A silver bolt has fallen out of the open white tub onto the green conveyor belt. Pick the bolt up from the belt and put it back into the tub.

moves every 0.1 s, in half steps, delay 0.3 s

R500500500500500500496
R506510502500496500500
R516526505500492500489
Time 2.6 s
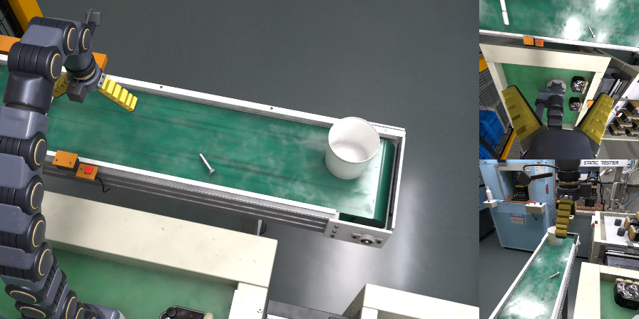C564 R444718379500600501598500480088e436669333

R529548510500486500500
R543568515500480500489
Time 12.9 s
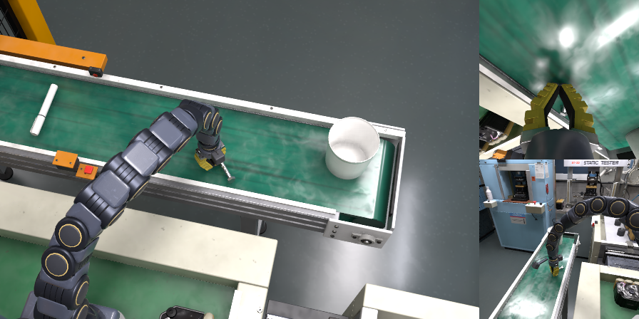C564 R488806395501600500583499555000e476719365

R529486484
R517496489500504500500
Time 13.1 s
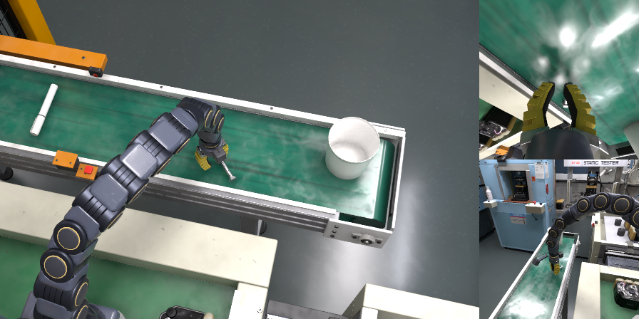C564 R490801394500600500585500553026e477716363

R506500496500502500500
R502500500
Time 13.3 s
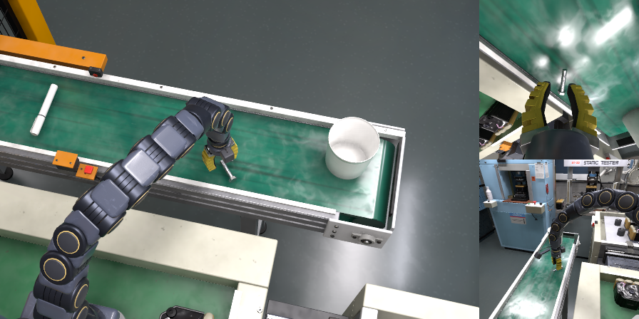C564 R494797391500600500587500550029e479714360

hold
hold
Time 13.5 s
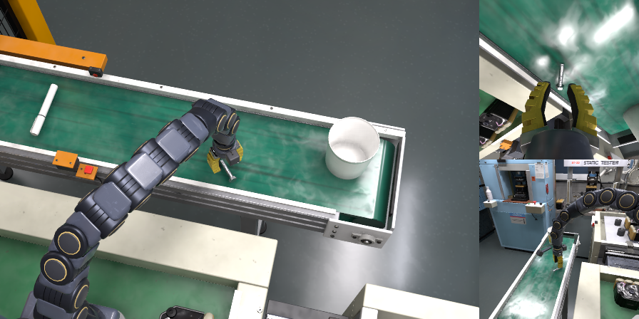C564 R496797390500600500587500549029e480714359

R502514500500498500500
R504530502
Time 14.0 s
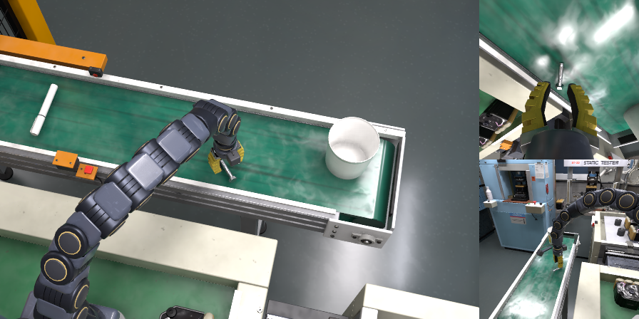C564 R497798390500600500587500549029e481715359

R500524500500498500500
R500512500
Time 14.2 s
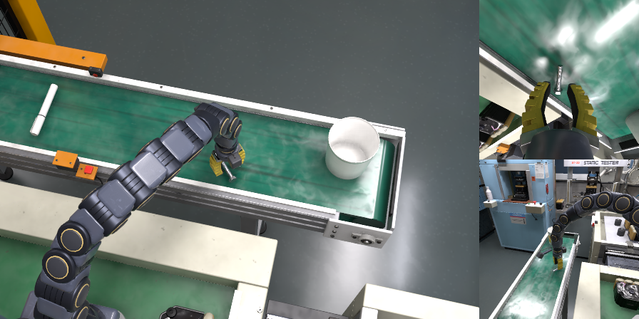C564 R497802391500600500587500550029e482718360

R500506500
R500502500500500500471
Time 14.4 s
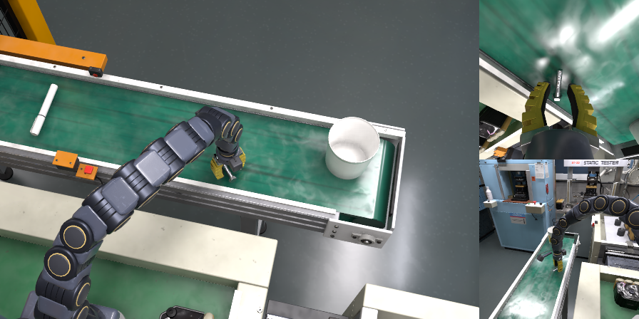C564 R498806391500600500586500550029e482721362

hold
hold
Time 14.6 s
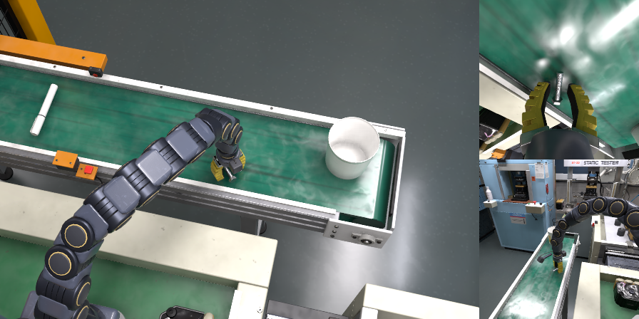C564 R498808391500600500586500551029e482722362

hold
hold
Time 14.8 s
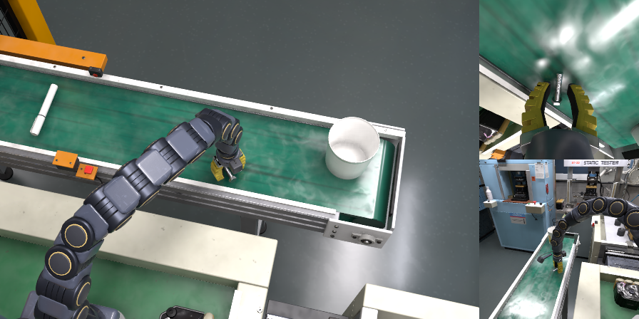C564 R498808391500600500586500551025e483722362

hold
R500484500
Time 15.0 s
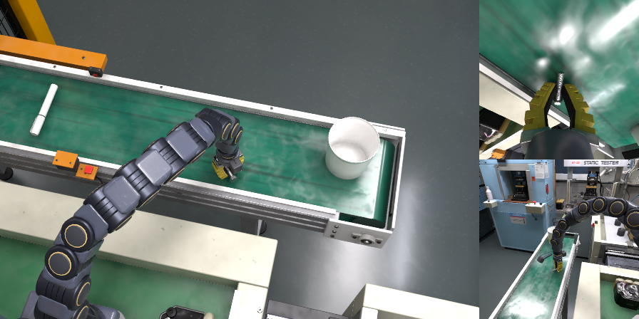C564 R498807391500600500586500551006e482722362

R502462500
R510440503
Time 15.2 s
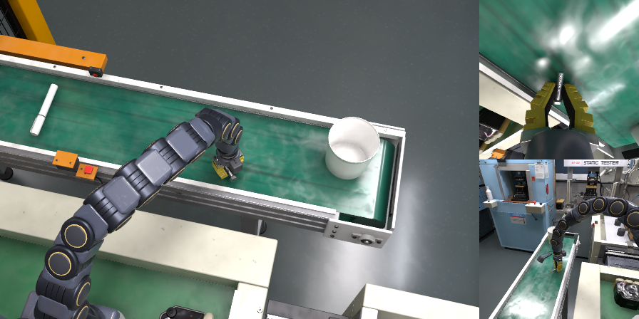C564 R498807391500600500586500551005e482721362

R518430503
R518440503
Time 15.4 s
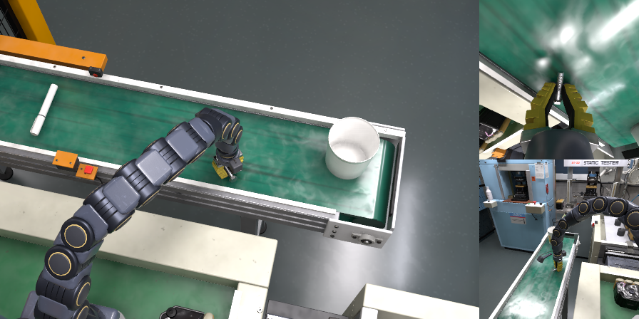C564 R498806390500600500586500551004e482721362

R514460501
R508480500
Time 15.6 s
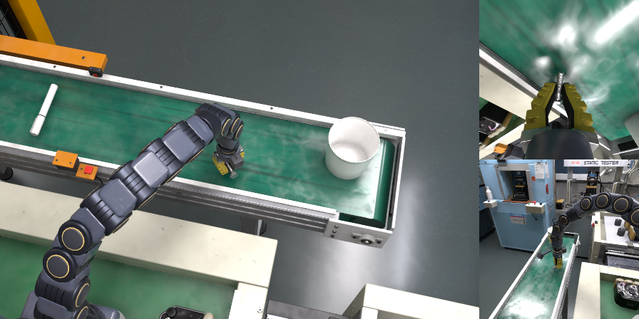C564 R498800391500600500586500551004e482717360

hold
hold
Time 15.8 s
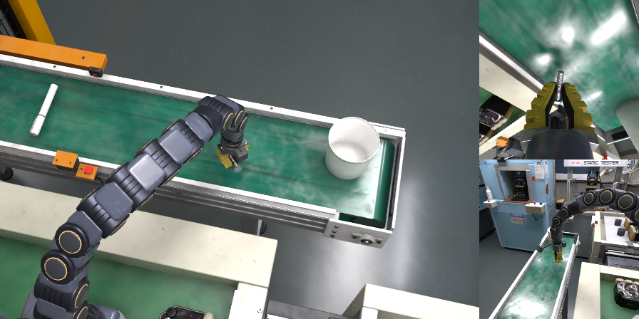C564 R501793391500600500586500551004e482713358

hold
R518488503504508498500
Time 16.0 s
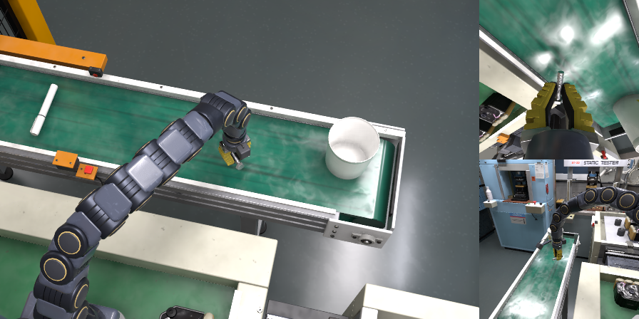C564 R501791391500600500586500551004e482712358

R540474504508518496500
R562458506512530495500
R578448509514538493500
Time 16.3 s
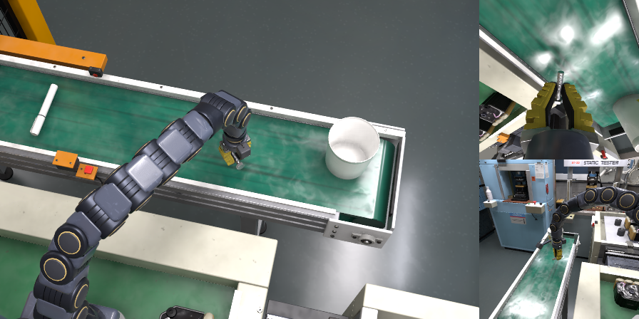C564 R502791391500600500586500551004e482712358

R588444509516542493500
R594442509517544491500
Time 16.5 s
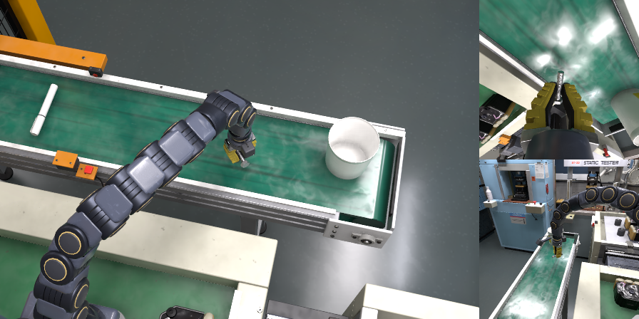C564 R506788391501600503589498545004e483711357

R596446508517544491500
R600452510519546491500
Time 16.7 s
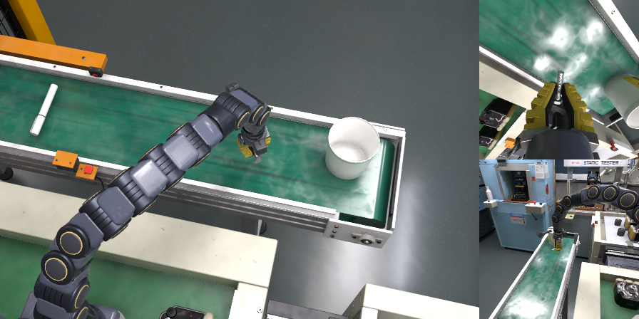C564 R514782392504600508595494532004e486710355

R604470510521550489500
R607488512521552489500e541552520
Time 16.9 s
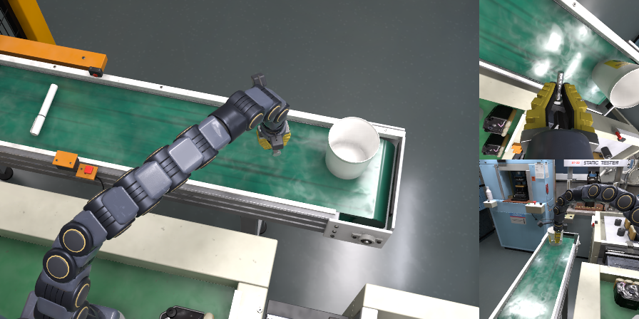C564 R524776393509599513598490515004e488710354

R602506510519548491500e551560517
R592518509519544491500e553566511
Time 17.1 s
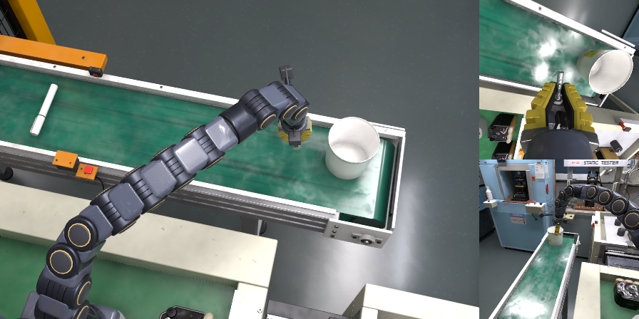C564 R535770394514597517599486497004e491712355

R568520508514532493500e540558506
R542516504508520496500
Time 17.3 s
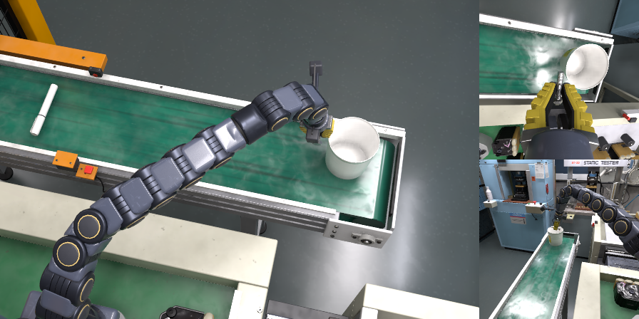C564 R547768395522595521596483477004e495718358

R520508501504510498500
R508506500
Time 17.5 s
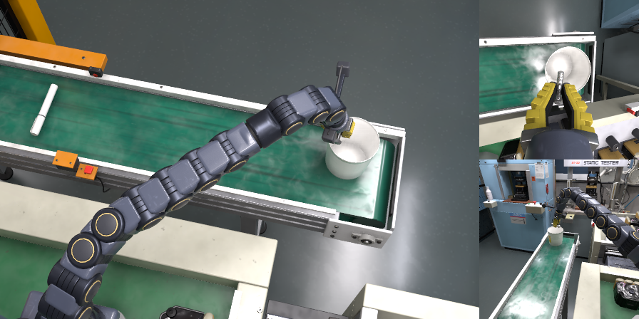C564 R557770396528593523590483460004e501725360

hold
hold
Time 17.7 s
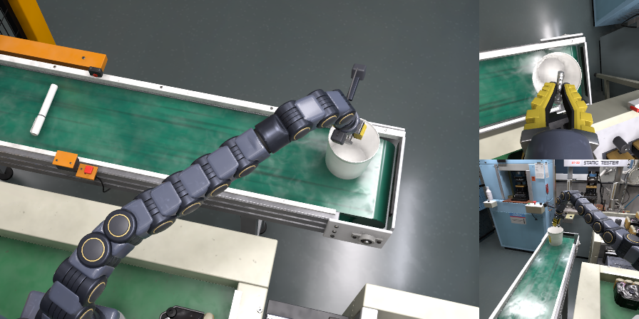C564 R562771397532592524586483453004e504731360

hold
R504520502
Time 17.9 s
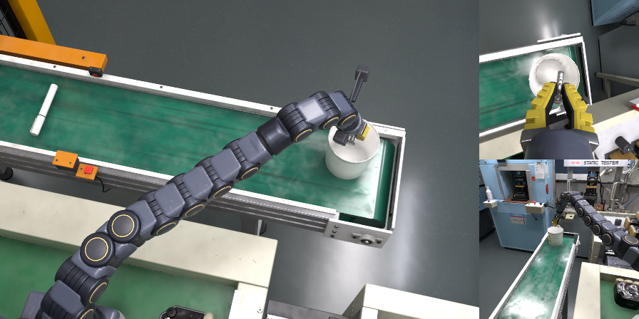C564 R562772397532592524586483451004e505732360

R508540504
R512556505
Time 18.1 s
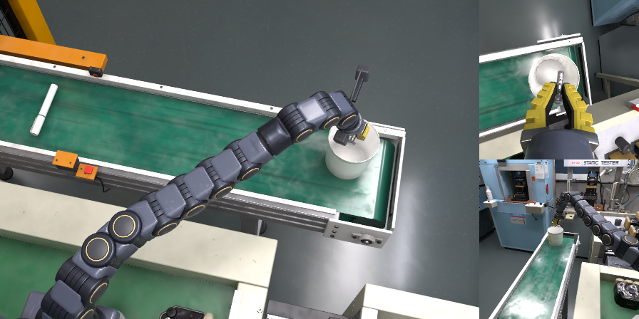C564 R563772397532592524586483451004e505732360

R512564505498502502500
R510568503
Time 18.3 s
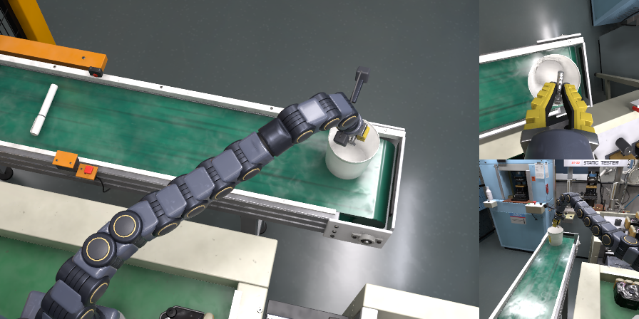C564 R563775397532592524586483451004e505733360

R508562504
R506554504
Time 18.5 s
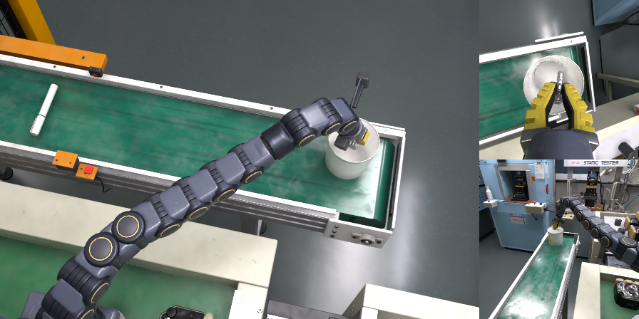C564 R564781398532592524586483451004e507737361

R504546502
R504534502
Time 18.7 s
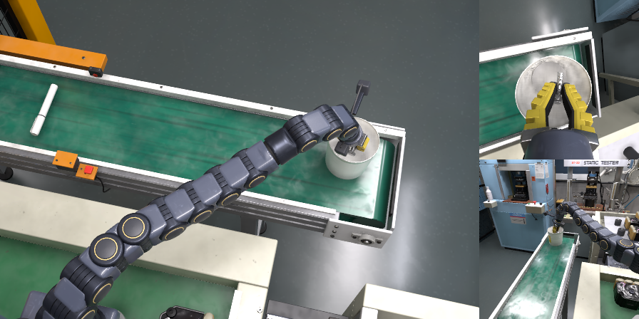C564 R565788398532592523585483451004e508743361

R502528502
R502516500
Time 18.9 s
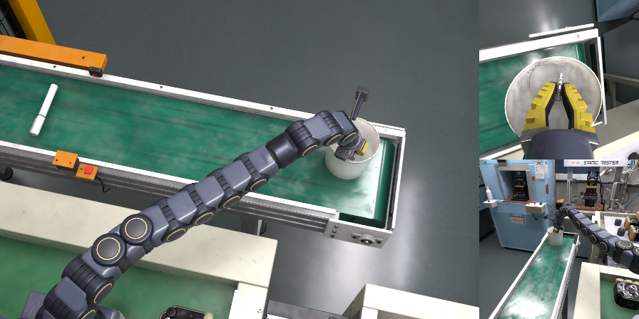C564 R566794398532592523585483451004e509748361

hold
R500500500
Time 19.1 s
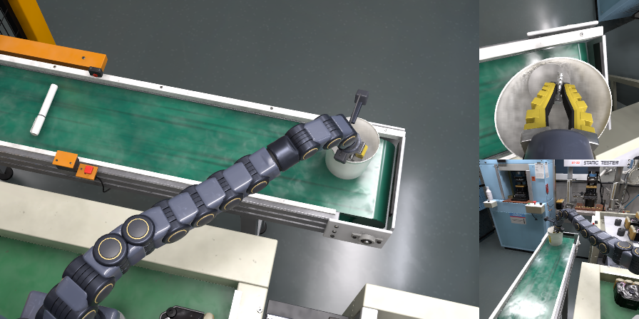C564 R566798399532592523585483451004e509750362

hold
R500500500500500500514
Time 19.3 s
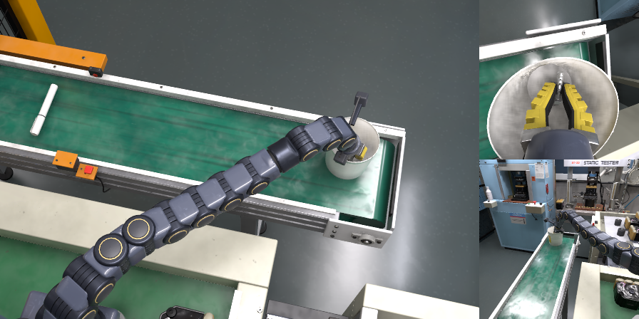C564 R567799399532592523585483451004e509752362

R500500500500500500512
hold
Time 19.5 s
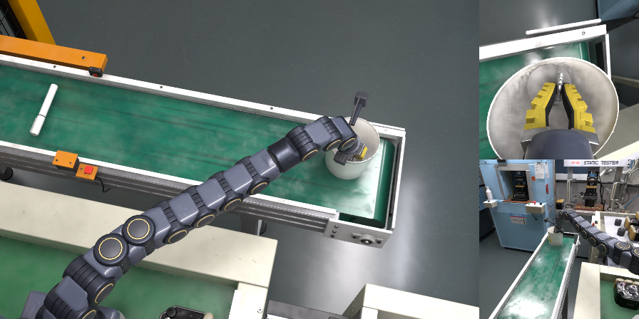C564 R567799399532592523585483451004e509752362

hold
R500498500
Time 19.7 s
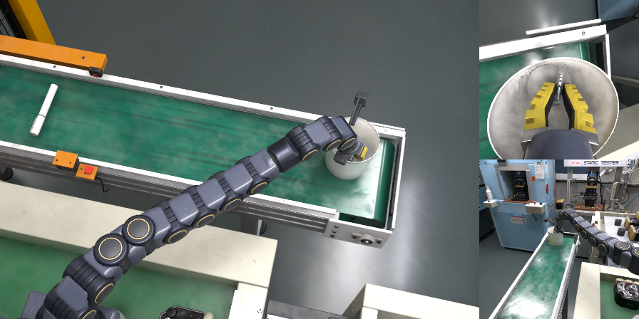C564 R567799399532592523585483451016e509752362

R498482498500498502500
R496460498
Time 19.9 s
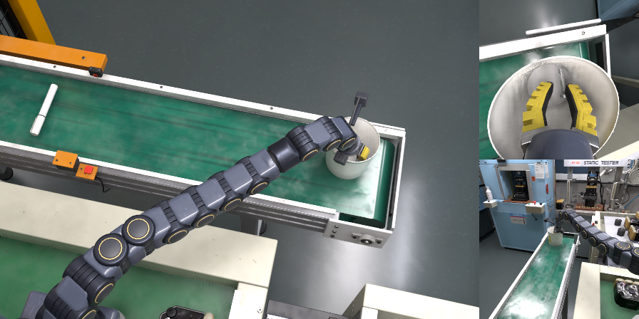C564 R567799399532592523585483451020e509752362

R494436496
R490418495
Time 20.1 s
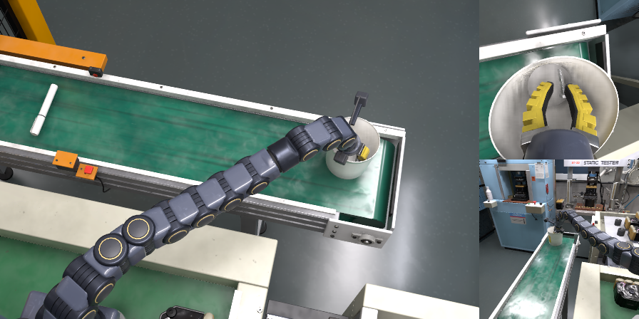C564 R566798399531592523586483451020e509752362

R488406493500500498500
R482402491502500498540
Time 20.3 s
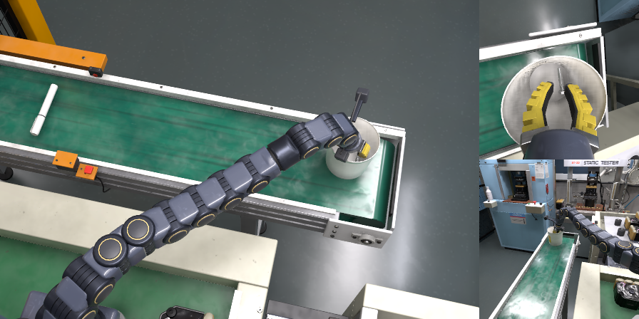C564 R566793398531592524586484452020e510749361

R481400487502500498540
R481410487500500500540e482446493
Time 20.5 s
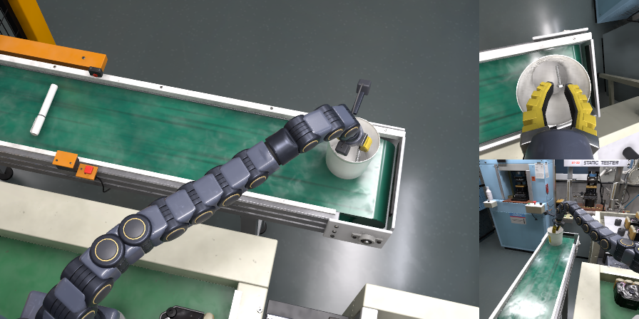C564 R565784398531592524586483452020e509743361

R487430489500500500540
R490460493500500500540
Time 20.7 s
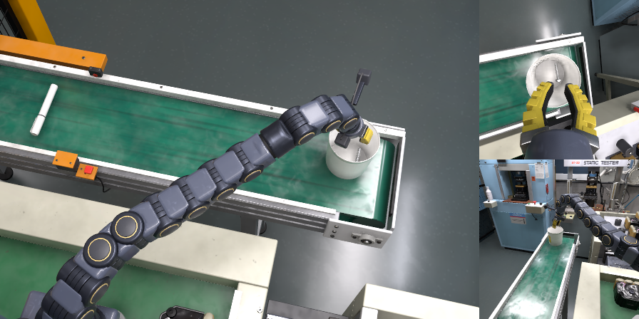C564 R563773397532592525586483451020e506734360

R496480496500500500540
R498492498500500500528
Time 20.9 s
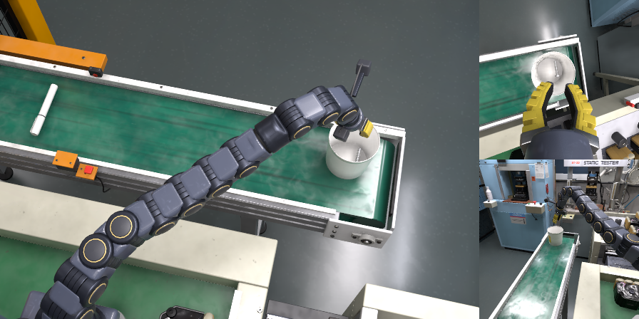C564 R561763395532591525586483451028e504728359

hold
R502500500
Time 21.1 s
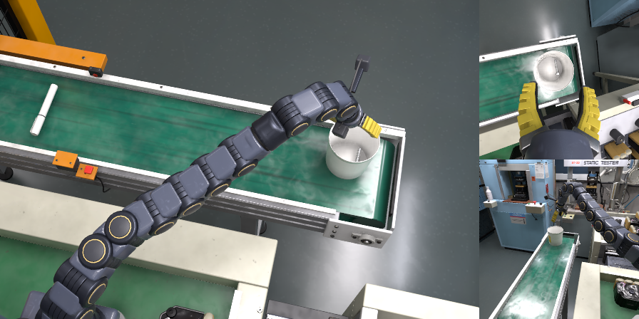C564 R560760394532591525586483451066e503725358

hold
hold
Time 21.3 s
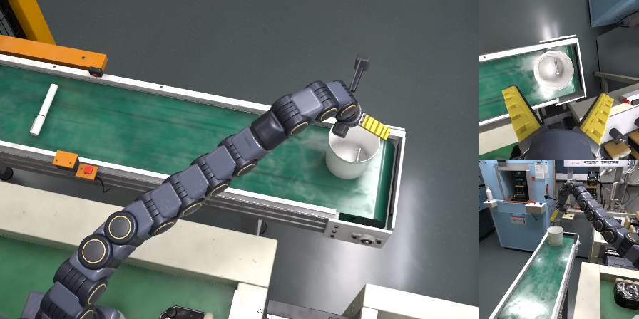C564 R560759394532591525586483451088e503725358

hold
hold
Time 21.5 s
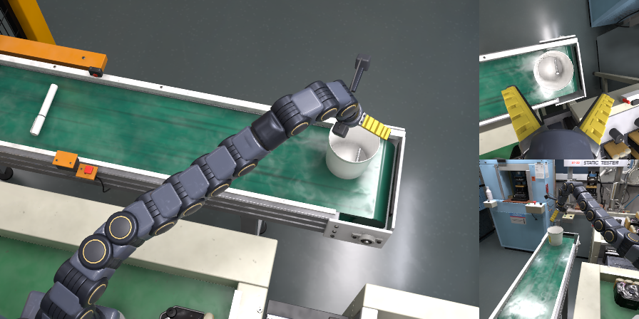C564 R560759394532591525586483451088e504725358

hold
hold
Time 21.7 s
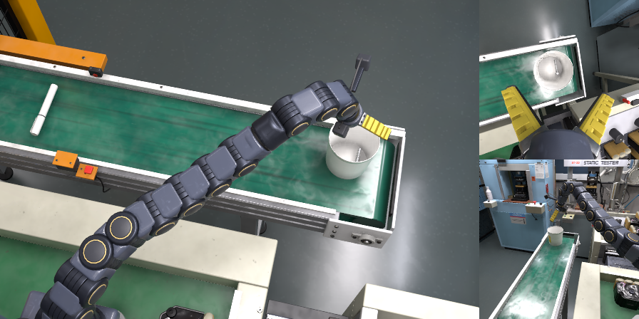C564 R560759394532591525586483451088e504725358

hold
hold
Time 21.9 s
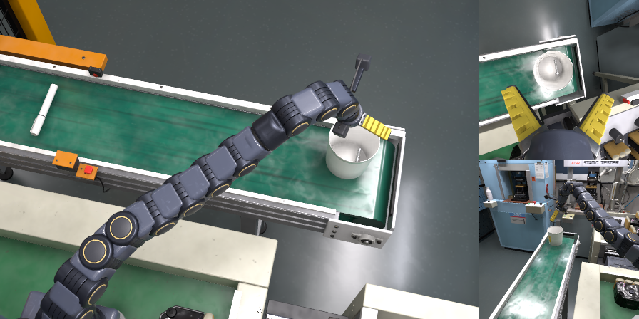C564 R560759394532591525586483451088e504725358

hold
hold
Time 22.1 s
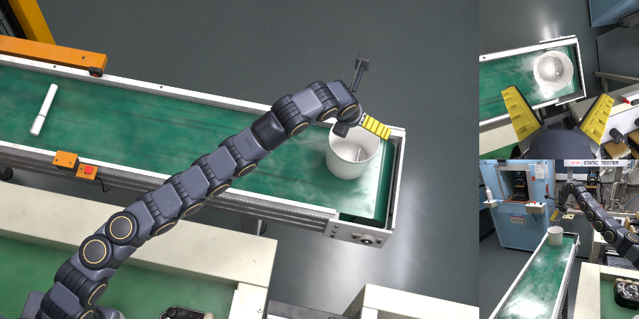C564 R560759394532591525586483451088e504725358

hold
hold
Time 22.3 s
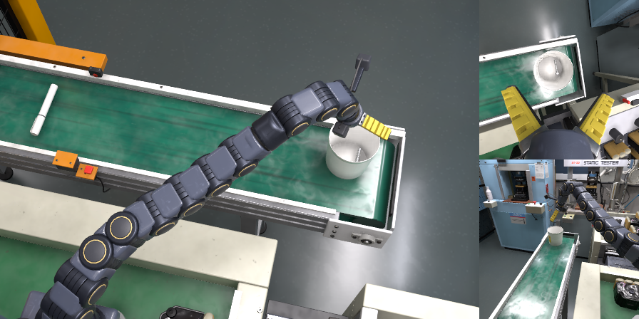C564 R560759394532591525586483451088e504725358

done
